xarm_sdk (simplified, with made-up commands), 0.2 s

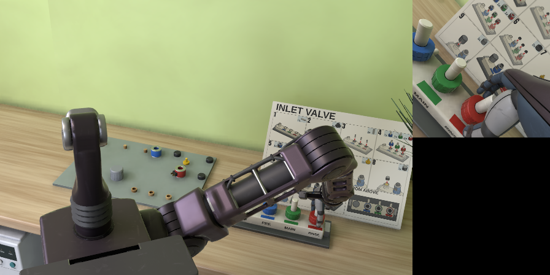R 218 -614 60, 0 0 -100, 88 -47 0, 52, tips 11 7 104, 20 71 105, 5 71 105, -8 33 51, -18 33 45. Base. Camera -581 62 877, 79 -33 -51, -36 -93 5
arm.set_servo_cartesian([217.9, -614.4, 60.2, 179.8, 0.0, 62.2])
arm.set_gripper_position(548)
arm.move_thumb(11.3, 6.7, 104.3)
arm.move_index(20.2, 71.2, 105.4)
arm.move_middle(5.1, 71.3, 105.1)
arm.move_ring(-8.3, 33.2, 51.2)
arm.move_little(-17.9, 33.5, 45.4)
base.move(0.0, 0.0, 0.0)

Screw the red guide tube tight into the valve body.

arm.set_servo_cartesian([216.9, -614.5, 59.4, 179.8, -0.1, 80.2])
arm.set_gripper_position(504)
arm.move_thumb(11.9, 9.0, 104.9)
arm.move_index(20.3, 69.3, 105.4)
arm.move_middle(5.6, 69.6, 105.1)
arm.move_ring(-8.1, 33.7, 54.4)
arm.move_little(-17.8, 33.3, 48.3)
base.move(-0.1, -0.1, 0.0)
